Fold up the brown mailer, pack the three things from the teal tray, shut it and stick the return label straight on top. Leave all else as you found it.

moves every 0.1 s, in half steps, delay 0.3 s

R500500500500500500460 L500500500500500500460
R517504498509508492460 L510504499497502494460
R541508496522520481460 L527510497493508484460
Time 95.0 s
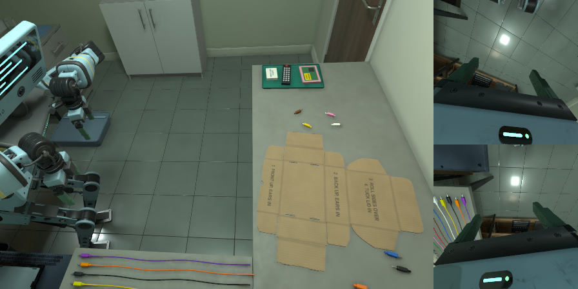C550 R363691372500600499483501598110e314635313 L348698451500600500483500598110e344657527

R567512494538532469460 L549516495490512474460
R589512497551540458469 L565522495487518463462
R603502508558536450500 L572520495484522454500
R607486522561530445500 L575514494484528447500
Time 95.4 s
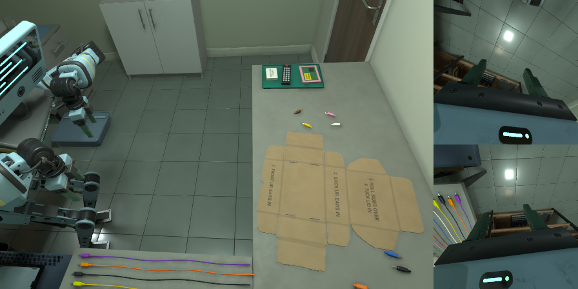C550 R369692372510599510492491599065e313639309 L352700451508600496487505599073e344658528

R601466532556518437500 L572506495487532446500
R594444537548506428500 L566498493488532447500e486526541
R573426537533494422500 L558490491490534448500e485524540
R551414536519488417500 L551486492496536447500
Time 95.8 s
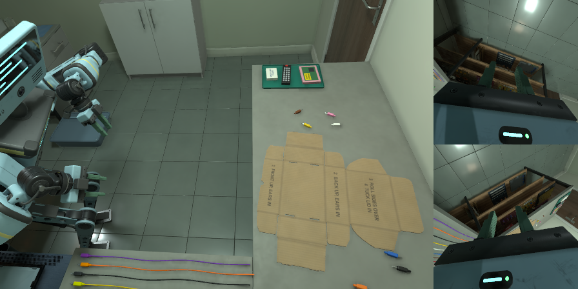C550 R391692374551576542504450586042e312664297 L368704449539590481509517598042e343663535

R530412533503484414500 L543484492497534448500
R511416529489482413500 L539480492497534448500
R495426529478484417500e505522503 L533480494500536447500
R487436527473488418500e505516503 L529478493502536448500
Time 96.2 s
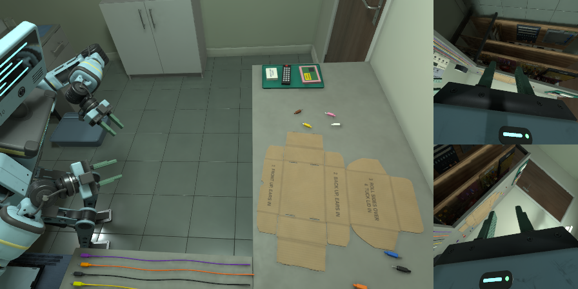C550 R406676381578527557467441574042e315686295 L380702448563568463540513591042e340670544

R482446529467490420500e512518507 L525478496504534447500
R479456529465492420500 L524478495505534446500
R476462530462494421500 L523478497507532447500
R475470532461498423500 L519480499511532449500e480522523
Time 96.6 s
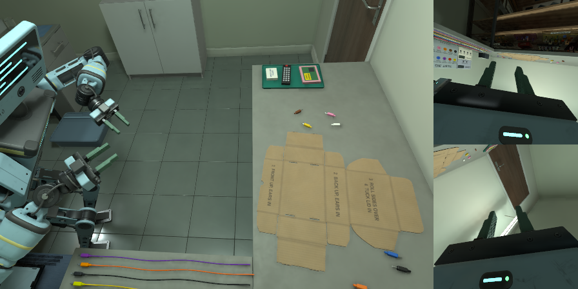C550 R405661388575490565434487574042e316691296 L387697446572542445564492577042e336677551

R472476533461500423500 L516482500513532448500e482514520
R470480536461500423500 L515484502516530447500e485514514
R472486537461500423500 L511490504518528448500e487510511
R470492541461500423500 L507494504521528450500e491504508
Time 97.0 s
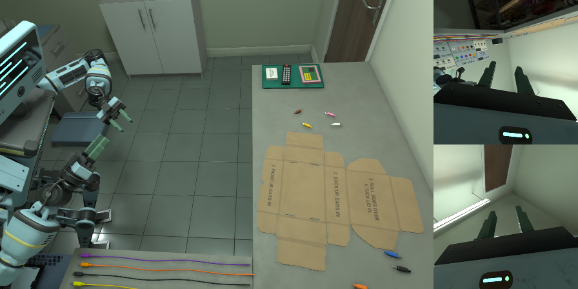C550 R399653395560470574442547566042e320696298 L391692445568518429571460558042e331684557

R468500544461500423500 L507498504526528450500
R468504544460498425500 L507500504528528451500
R465512547460496425500 L506504506529528452500
R464522548459494426500 L505508507531526453500
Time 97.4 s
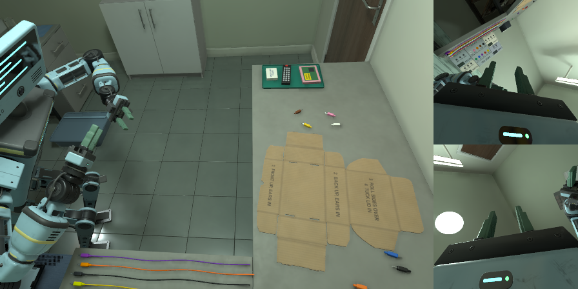C550 R393651403540465585482588545042e325697300 L393691446555505417559427535042e328686560

R465532549456492427500 L506510510535526455500
R468542549453490430500 L505512512536526456500
R471554548449488432500 L507514513537526459500
R474564543444486436500 L508514514539526460500
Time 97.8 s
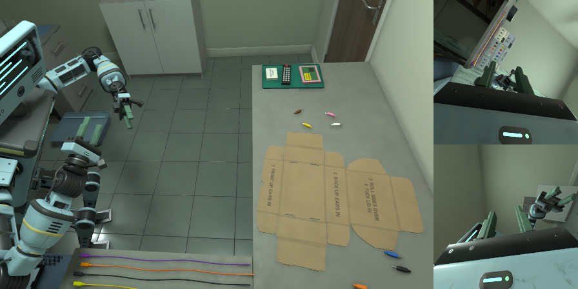C550 R385654414520477595534593516042e332695303 L395692447540508409532405506042e328683560

R477574537438484440500 L509514517540528461500
R482580531436482443500 L508514518542528462500
R484584525434480447500 L510514519544526463500
R482586515431478452500 L512514520543528465500
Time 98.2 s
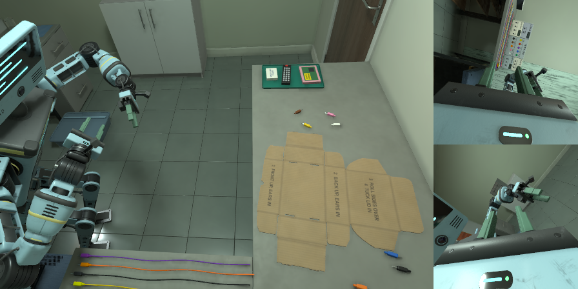C550 R379666424505511599575566489042e340691307 L396695450526524406499403475042e329675558

R480584503430474458500e549460548 L511516522544528467500
R476580493428472461500e547452552 L513518526547528469500
R471572482427468466500 L514518528548526472500
R469564469425464469500 L517518530549526475500
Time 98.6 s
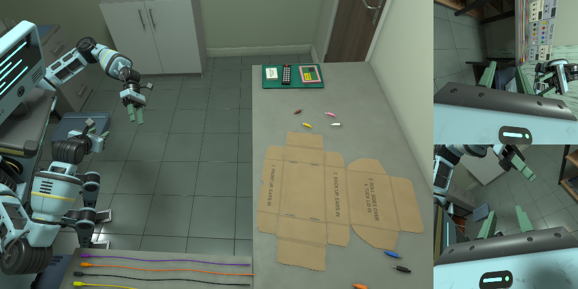C550 R375685429503556582595524480042e350685315 L399698455516547414465421450042e331666554

R473550459425462474500 L519516531549524477500
R476536452428462478500 L516514532548520481500
R482524455439468482500 L514510528537516487500
R487514465457478487500e512466539 L510506519526510491500
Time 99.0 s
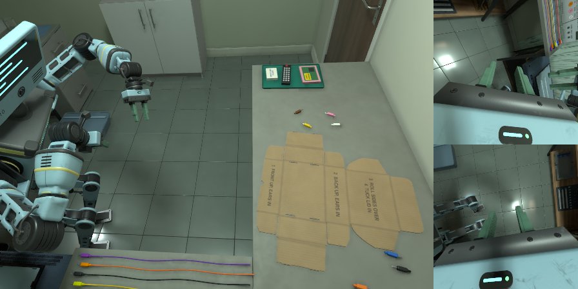C550 R369700425505591542600494502042e360676327 L402702461513573432440452437042e334658547

R494508478473488494500 L506506510516506495500
R498502492489494499500 L502502504
hold
R500500500
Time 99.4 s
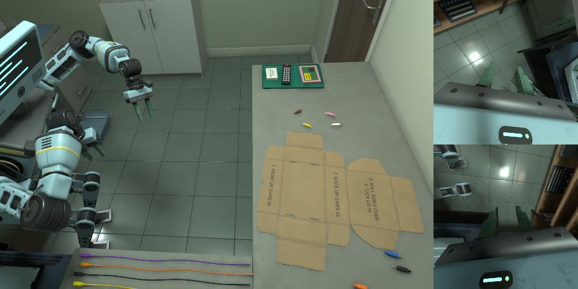C550 R365704416512599506596487526042e365667338 L404704466514586451429474434042e335651540

hold
Le502510505
Le507528511
Le510540515
L500502500e510546515
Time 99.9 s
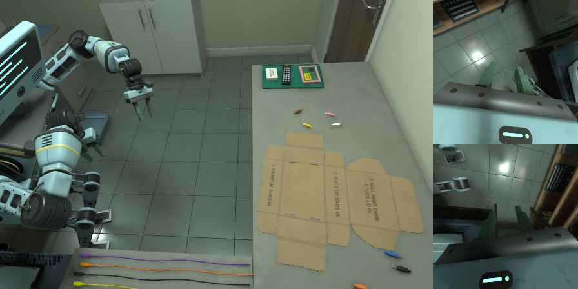C550 R365704416512599503595488528042e365667339 L405704467514587452429475434042e336651539

Le512548511
Le510550510
Le513550505
Re500500500 L500502500499500502500e512552502
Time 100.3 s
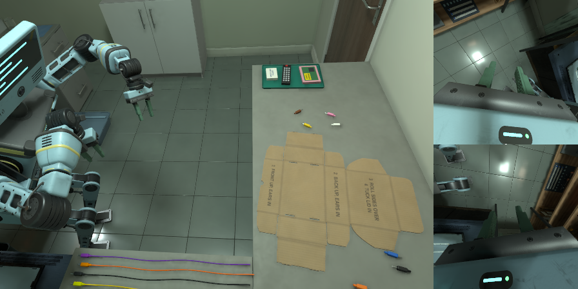C550 R365704416512599503595488528042e365667339 L405704466514587452429475434042e337658542

Le513550498
Le511552497
Le510550494
L498504499e513550489
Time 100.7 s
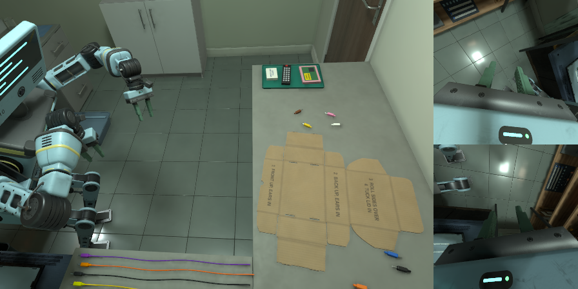C550 R365704416512599503595488528042e365667339 L405704466514587452429475434042e340669543

Le509552489
Le508548486
hold
hold
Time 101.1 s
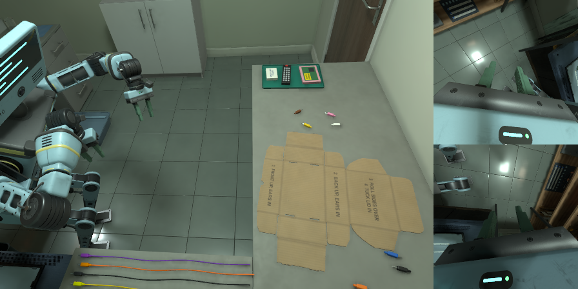C550 R365704416512599503595488528042e365667339 L405704467514587452429475434042e342680542

hold
hold
B502500499
B507501497
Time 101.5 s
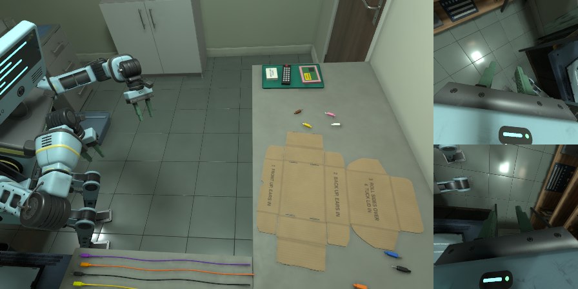C550 R365704416512599503595488528042e365666339 L405704467514586452429475434042e343686540

B513502495
B520503492
B527503489
B533504486
B538504484
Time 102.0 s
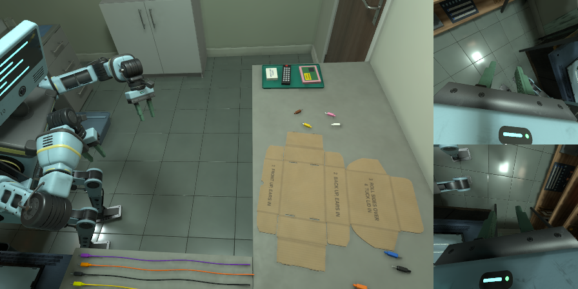C550 R367704416512599503595488528042e367666339 L407704466514586452428475435042e347686540

B543505482
B548506480
B553506478
B558506477
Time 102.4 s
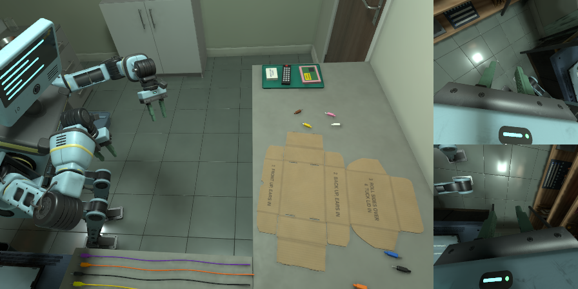C550 R380704415512599503596488524042e376666339 L422704464512586451426475438042e364686540

B561507475
B564507473
B567507472
B570507472
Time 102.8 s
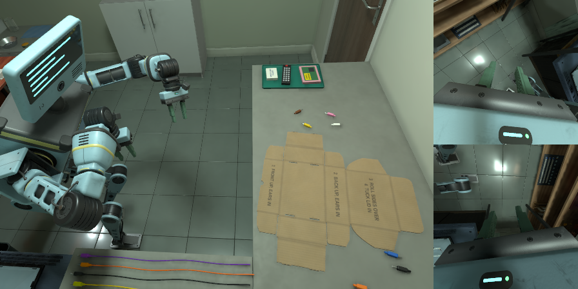C550 R400704414512599502598488517042e392666338 L446704460509586451422475443042e393686540

B572508471
B572508470
B573507469
B573507470
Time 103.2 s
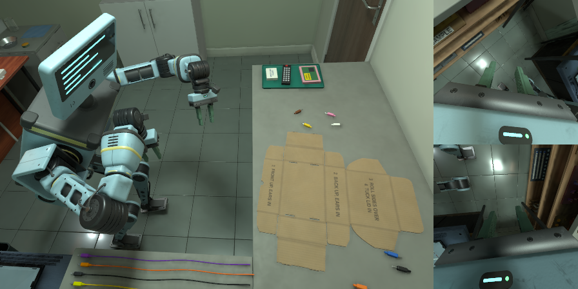C550 R426704410512599501599488509042e412666335 L475704452505587450417475450042e430686536

B572508471
B571508471
B568507471
B567507472
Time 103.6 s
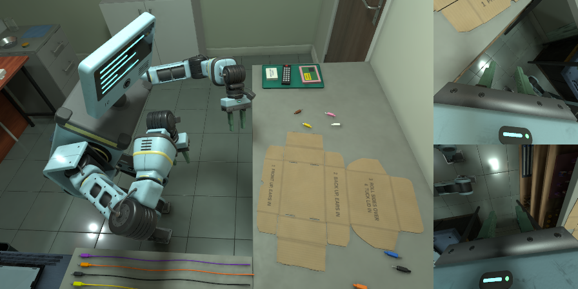C550 R454704403512599500599488500042e433666329 L507704440500587450413475457042e469686528

B564507474
B560506475
B556506476
B552506478
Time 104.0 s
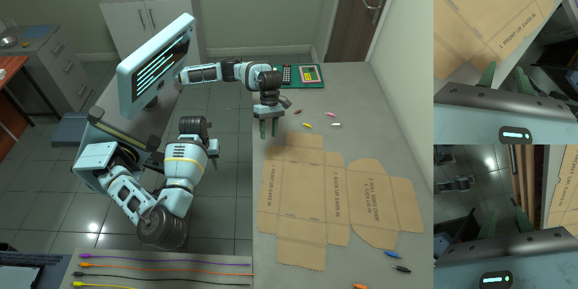C550 R480704394512599499599488491042e452666323 L536704427496587450410475465042e506686517

B548506481
B542505483
B537504485
B531504487
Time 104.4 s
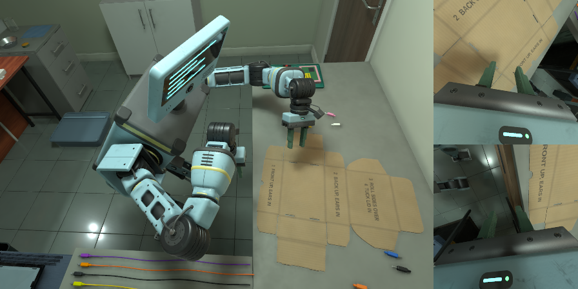C550 R501704385512599498598488484042e468666316 L559704413492587451407475472042e535686506

B525503490
B519502492
B512501495
B505501497
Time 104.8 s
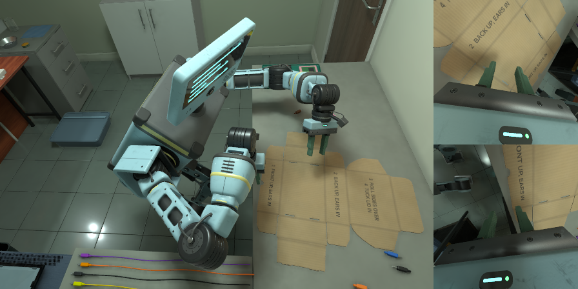C550 R514704378512599498597488480042e478666311 L574705404490587451406475476042e554686498

hold
hold
hold
hold
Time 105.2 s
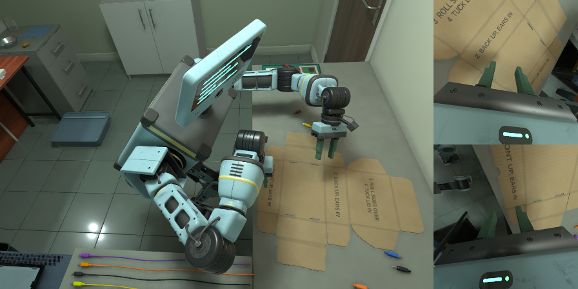C550 R519705375512599497597488478042e482666309 L579705400489587451406475478042e561686494

R500500500
hold
hold
R507518513 L503522486494518490540
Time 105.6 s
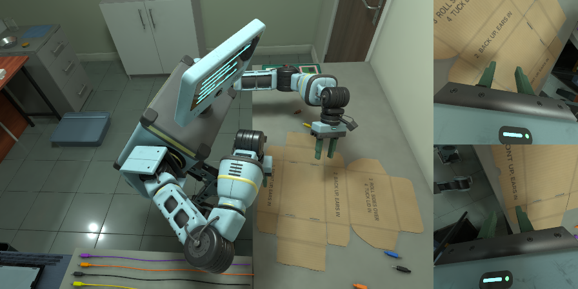C550 R519704376512599497597488478042e481666309 L578704400489586451406475478042e561686495

R513540526 L505546471488534480540
R522558535501500503500 L506564462486544476540
R526566540 L507564458483548472527
R524568539 L506560462486540476500
R519564531 L503554470491526483500
